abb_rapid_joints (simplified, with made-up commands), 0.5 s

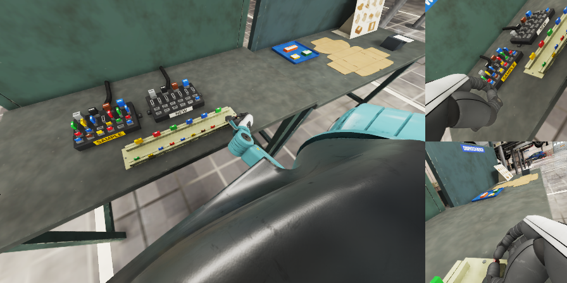R joints -15 13 -2 120 -48 -66 139, 413 -405 28, 85 -14 -50, -16 -99 0, 2, tips 18 34 105, 19 56 105, 6 45 63. L joints 78 93 -61 139 85 -63 25, 365 302 238, 0 0 -100, -91 42 0, 0, tips 33 -78 95, 29 -110 121, 6 -40 64. Torso joints 346. Base. Camera 111 -42 528, 43 -33 -84, -61 -80 0
T_ROB_R: MoveAbsJ [-14.9,13.0,-1.8,120.1,-47.5,-65.6,138.6], v10, fine, tool0;
T_ROB_R: g_MoveTo 1.6;
T_ROB_R: Set_thumb [17.6,33.7,104.6];
T_ROB_R: Set_index [19.3,56.0,105.2];
T_ROB_R: Set_middle [6.3,44.7,62.9];
T_ROB_L: MoveAbsJ [78.0,93.0,-60.9,139.3,84.6,-62.7,25.0], v10, fine, tool0;
T_ROB_L: g_MoveTo 0.0;
T_ROB_L: Set_thumb [32.6,-78.2,94.7];
T_ROB_L: Set_index [28.7,-109.6,121.3];
T_ROB_L: Set_middle [5.6,-39.9,63.7];
Set_torso [345.6];
Set_base [0.0,0.0,0.0];

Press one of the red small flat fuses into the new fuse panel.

T_ROB_R: MoveAbsJ [-14.8,13.0,-1.8,120.0,-47.5,-65.6,138.5], v10, fine, tool0;
T_ROB_R: g_MoveTo 0.0;
T_ROB_R: Set_thumb [17.0,39.4,106.0];
T_ROB_R: Set_index [18.9,50.4,107.2];
T_ROB_R: Set_middle [6.3,43.7,73.9];
T_ROB_L: MoveAbsJ [78.0,92.9,-60.9,139.3,84.5,-62.8,25.0], v10, fine, tool0;
T_ROB_L: Set_thumb [32.5,-78.4,94.7];
T_ROB_L: Set_index [28.6,-108.7,121.3];
T_ROB_L: Set_middle [5.5,-40.3,64.0];
